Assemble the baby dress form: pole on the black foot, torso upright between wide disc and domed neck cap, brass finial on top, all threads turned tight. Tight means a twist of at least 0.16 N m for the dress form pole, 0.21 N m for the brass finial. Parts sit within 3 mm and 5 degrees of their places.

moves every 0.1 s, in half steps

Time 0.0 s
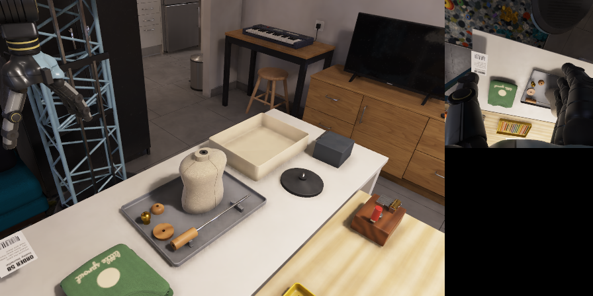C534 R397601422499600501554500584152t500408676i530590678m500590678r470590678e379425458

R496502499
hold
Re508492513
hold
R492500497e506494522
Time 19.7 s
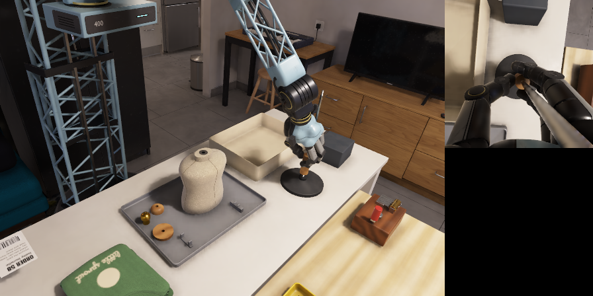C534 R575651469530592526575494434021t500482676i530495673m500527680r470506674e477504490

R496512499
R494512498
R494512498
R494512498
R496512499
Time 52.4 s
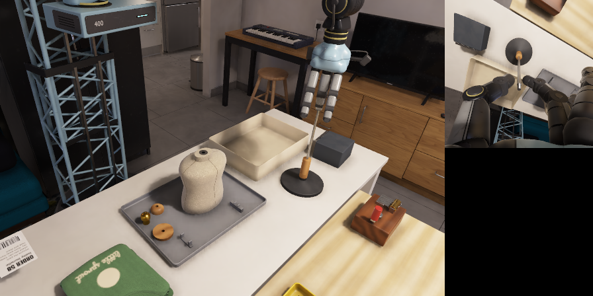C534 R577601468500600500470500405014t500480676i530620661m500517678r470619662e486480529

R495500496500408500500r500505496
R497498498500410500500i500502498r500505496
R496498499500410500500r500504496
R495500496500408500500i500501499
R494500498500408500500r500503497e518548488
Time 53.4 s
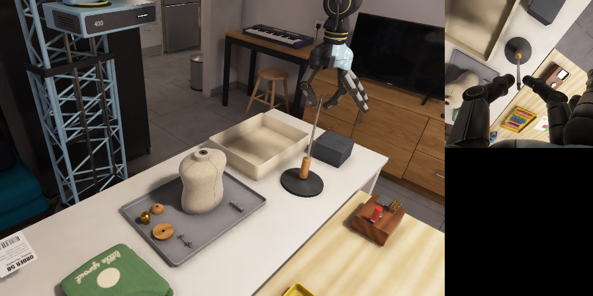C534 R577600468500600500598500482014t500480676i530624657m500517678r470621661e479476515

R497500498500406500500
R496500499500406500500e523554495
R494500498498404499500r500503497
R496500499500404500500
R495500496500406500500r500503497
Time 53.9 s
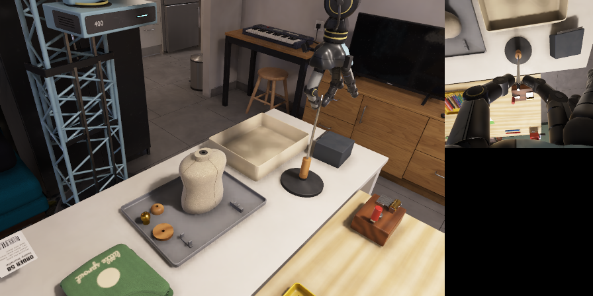C534 R577600468500600500578500563014t500480676i530624657m500517678r470619662e476475508

R495502496500406500500r500503497
R496500499498404499500r500503497
R496500499498404499500r500503497
R496500499500406500500
R495502496500406500500r500505496
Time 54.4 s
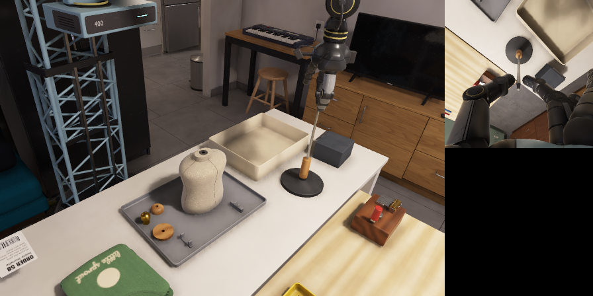C534 R577600468500600499511500599014t500480676i530624657m500517678r470616665e472476501

R497500498500404500500r500506495
R494500498500404500500
R496500499500406500500r500505496
R495500496501410498500r500505496
R497500498501432498500r500505496
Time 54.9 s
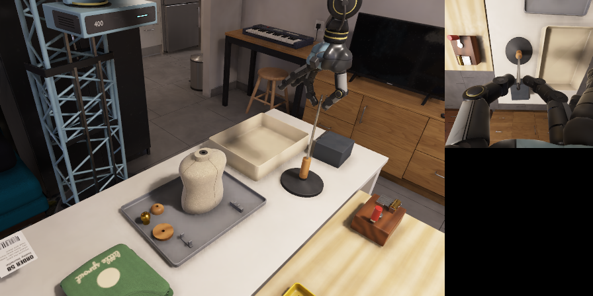C534 R577600468500600500432500573014t500480676i530624657m500517678r470620661e469478493

R496502499500468500500r500503497
hold
R497500500
Rm500499500
R495500496501500498500t500504500m500496500
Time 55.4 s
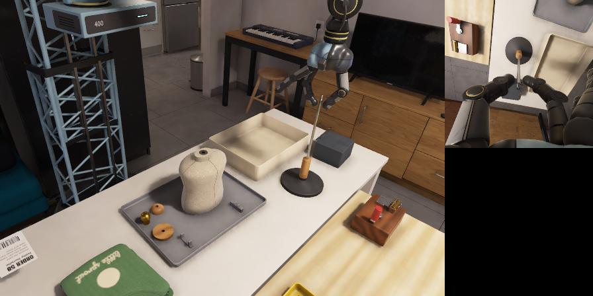C534 R577600468500600500417500556014t500480676i530624657m500517678r470624657e468479492

R497504498t500505500m500495500
Rt500505500m500495500
Rt500505500m500494500
Rt500501500m500498500
R494500498t500506497i500498502m500489495r500497503
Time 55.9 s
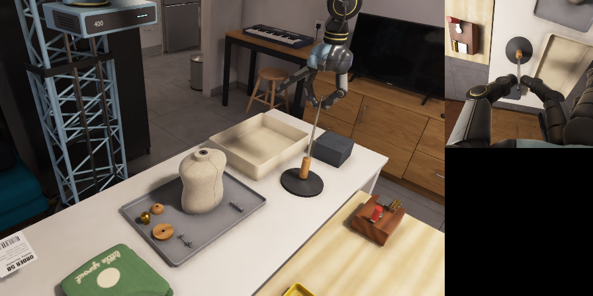C534 R577601468500600500417500556005t500484676i530624657m500513679r470624657e468479492

Rt500512494i500496504m500480489r500493506
Rt500517492i500493506m500474486
R497500498500524500500i500492506m500476487r500492506e551548539
R497498498500562500500i500492506m500476488r500492506
R497498500500588500500i500492506r500492506
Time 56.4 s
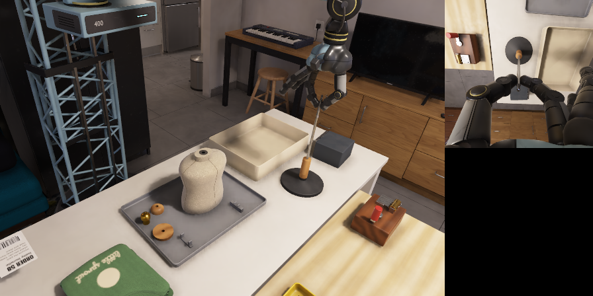C534 R577601468500600500436500577002t500486675i530615665m500511677r470614666e469478494

R496498499501596498500i500492505r500492505
R497498498501596498500i500492505r500492505
R497498498500596500500i500492505r500492505
R497498498500594500500i500492505r500492505
R497498498500594500500i500492505r500493504
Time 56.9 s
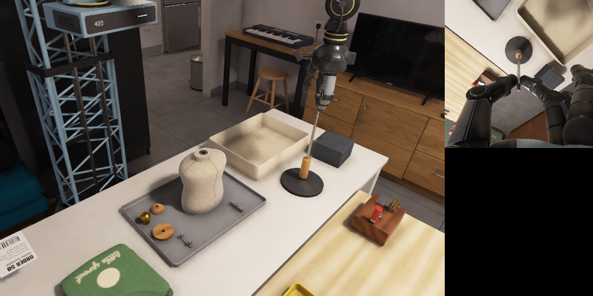C534 R577601468500600500518500598002t500486675i530603672m500511678r470602674e472476501

R496498499503596500500i500491504r500496502
R496498499503596500500
R497498498500596500500
R497498498500594500500i500499501r500498500
R496500499500594500500
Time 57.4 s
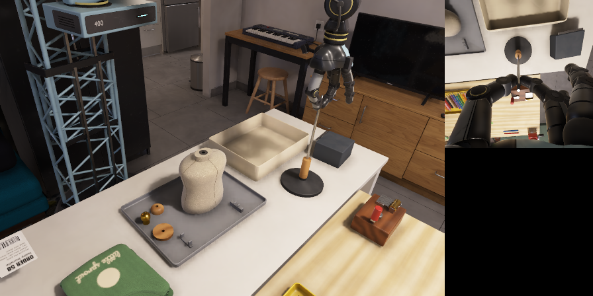C534 R577601468500600500586500550002t500486675i530595676m500511678r470597675e476476508

R494498498503596500500r500497501
R497498498503596500500e551560549
R497500498502596501500
R496498499500594500500
R496498499500594500500
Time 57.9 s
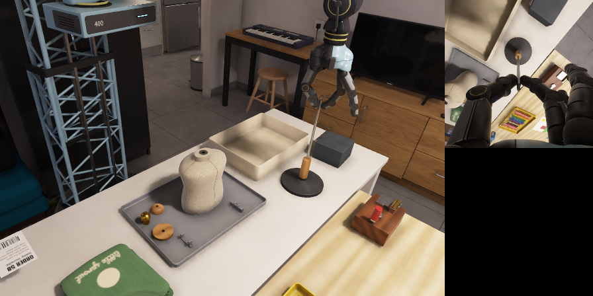C534 R577601468500600500594500467002t500486675i530595676m500511678r470595676e480477516

R497498498501596498500
R497498498501596498500
R496498499503596500500
R497498498502594501500
R497500498502594501500
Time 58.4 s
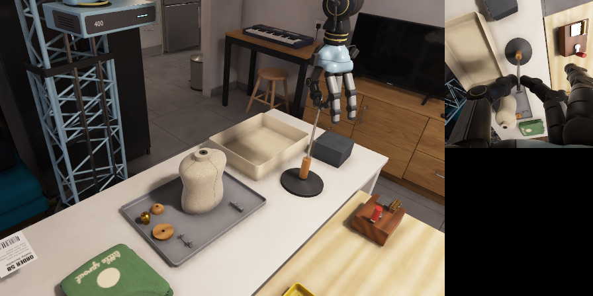C534 R577601468500600500536500407002t500486675i530595676m500511678r470595676e483478523

R496500499500592500500
R496498499501592498500
R497498498501592498500
R497498498501592498500
R497498498500590500500e537568534
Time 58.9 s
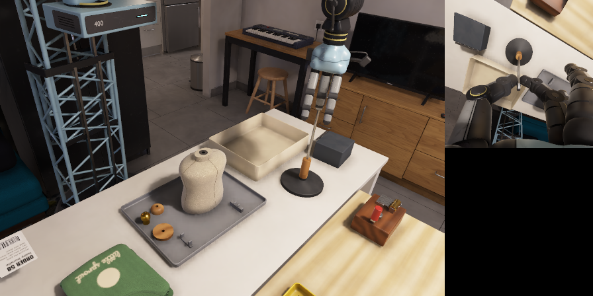C534 R577601468500600500455500411002t500486675i530595676m500511678r470595676e486480529

R497498498502590501500
R497500498503592500500
R497498498501592498500
R496498499501592498500
R497500498500592500500
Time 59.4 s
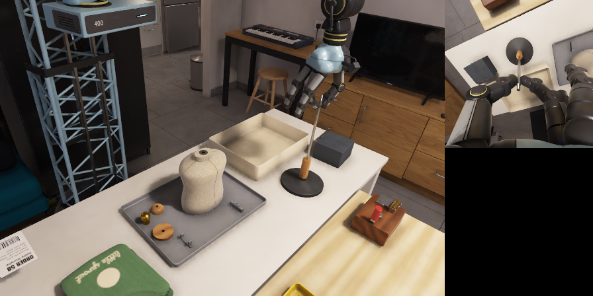C534 R577601468500600500404500473002t500486675i530595676m500511678r470595676e489484535

R495500496500592500500e534578532
R495500496500592500500e541596549
R497500498501594498500e545614557
R497500498501586498500e540616551
R497498498500552500500
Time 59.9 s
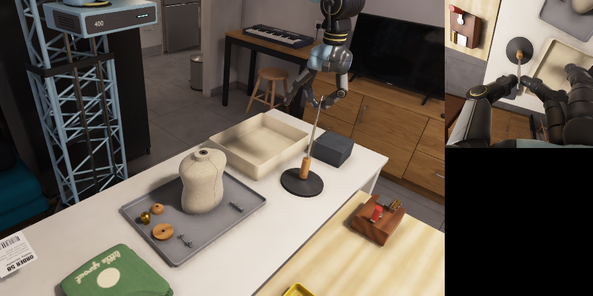C534 R577601468500600500413500550002t500486675i530595676m500511678r470595676e495497548

R495498496500518500500
R495498496
hold
Rt500511495m500482492
Rt500503499m500495498
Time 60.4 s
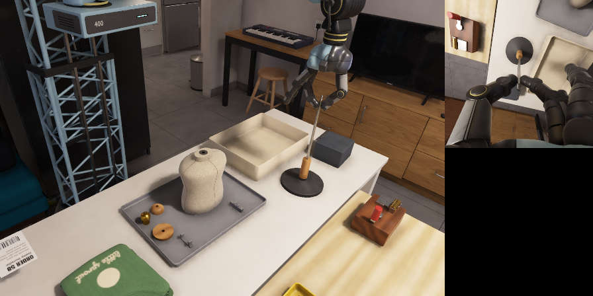C534 R577601468500600500415500552002t500486675i530595676m500511678r470595676e495498549

R495496496500492500500t500499500m500501500
R495498496500458500500e501516471
R495502496500424500500t500499500e490488446
R494498495498408499500m500501500e485476435
R496496495498408499500t500497500m500503500e490496446
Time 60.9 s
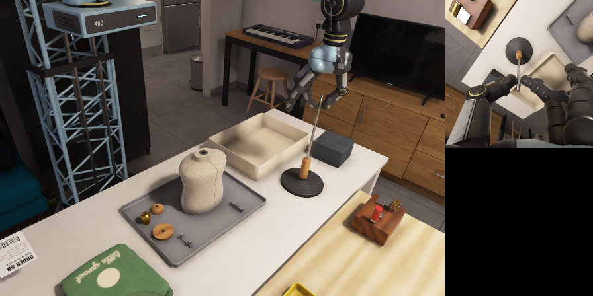C534 R577601468500600500400500501007t500483676i530595676m500514678r470595676e491489541

R497496498498410499500t500492500i500511494m500508500r500511494
R497500500500410500500t500488500i500517491m500510500r500519489
R496500499500410500500t500487500i500520488m500512500r500520488
R495500496500410500500t500489500i500516489m500511500r500518488
R495500496500410500500i500512490r500511491
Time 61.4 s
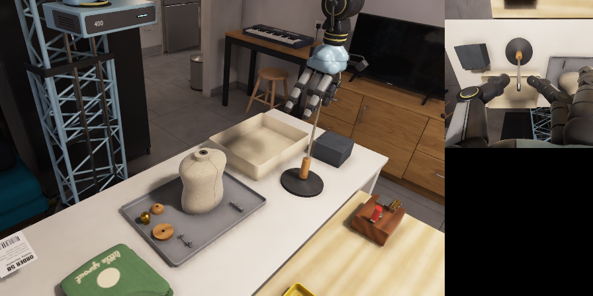C534 R577601468500600500431500428035t500469676i530617664m500528678r470620662e488483533

R497500498500408500500t500497500i500509492r500507494
R496500499500408500500i500506495r500503497e514544488
R495500496501410498500r500503497
R496502499501410498500r500503497
R495500496498408499500r500503497
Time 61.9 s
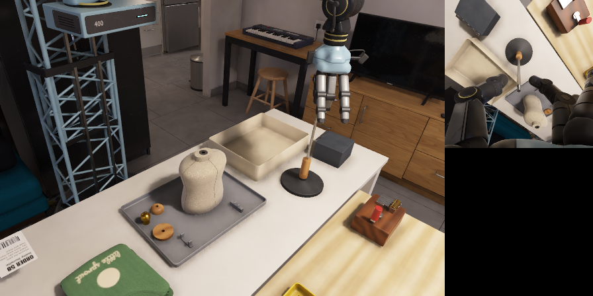C534 R577602468500600500507500400039t500467676i530624657m500530678r470619662e485480527

R494500498498406499500r500503497
R495498496500406500500r500503497
R495502496500406500500r500503497
R495502496500406500500r500503497
R496500499500406500500r500504496e520550492
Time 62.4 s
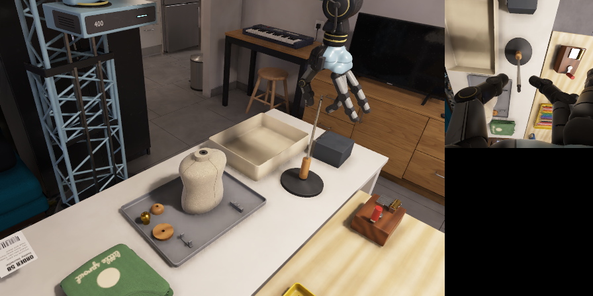C534 R577602468500600500580500440039t500467676i530624657m500530678r470616665e481477519

R497498498498406499500
R497502498498406499500r500506495
R495502496500406500500
R495500496500406500500
R495500496500406500500r500505496
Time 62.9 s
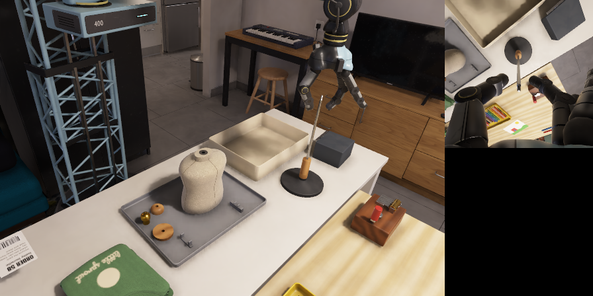C534 R577602468500600500598500521039t500467676i530624657m500530678r470618663e478476513

R496510499494430498500r500505496
R494522501489464495500r500505496
R496532505481486492500r500504496
R495536504475490487500r500503497
R494542505468488482500
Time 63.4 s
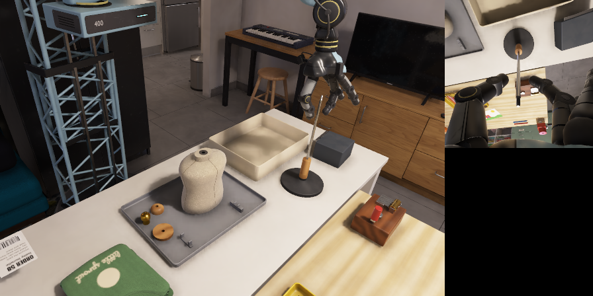C534 R577609469508599486587500549039t500467676i530624657m500530678r470624658e478473515

R492542504464486479500
R491546506460482476500
R491548506460482474500
R492558504464484474500
R493570503469484475500
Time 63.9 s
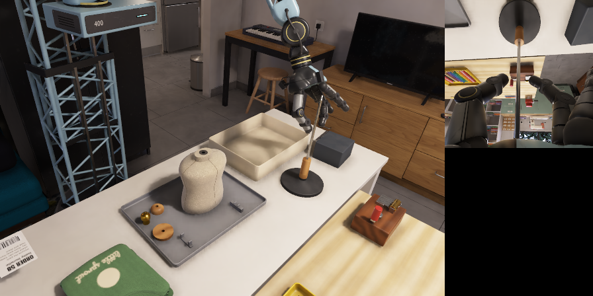C534 R576621469532586460579499561039t500467676i530624657m500530678r470625657e483472537

R493590500477490484500
R496604499487496491500
R497608498
R495604496498500499500
R495588496
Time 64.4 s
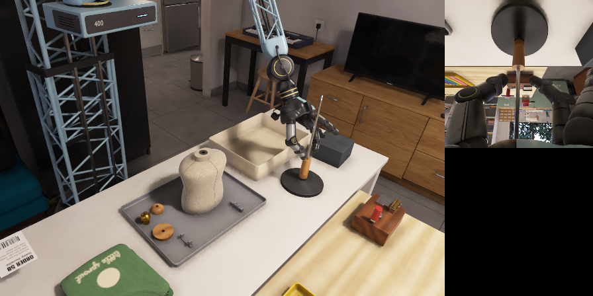C534 R576647469538581455577500564039t500467676i530624657m500530678r470625657e494495549

R495572496
R497550498
R497532498
R497514498
hold
